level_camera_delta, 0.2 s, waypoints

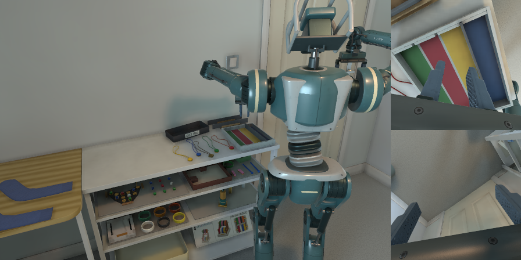R 765 402 1435, 0 100 0, -99 0 11, 110. L 269 658 1596, 1 100 0, 95 -1 -30, 32. Base. Camera 779, -2 42 91, 100 4 0

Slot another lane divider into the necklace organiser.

R500500500 L478497526501530500500 B500500500
